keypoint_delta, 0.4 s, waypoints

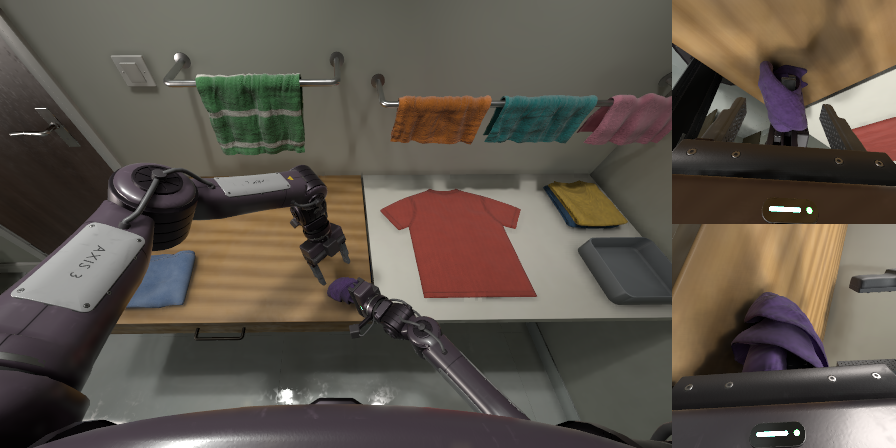R 16 742 350, -64 42 64, -32 -91 28, 5. L -5 673 364, 30 91 -30, 71 0 71, 83. Base. Head 0 52. Camera 1553, 0 79 61, 100 0 0

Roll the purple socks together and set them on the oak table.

R500500500502504499499496502 L509528489 B500500500 E500500
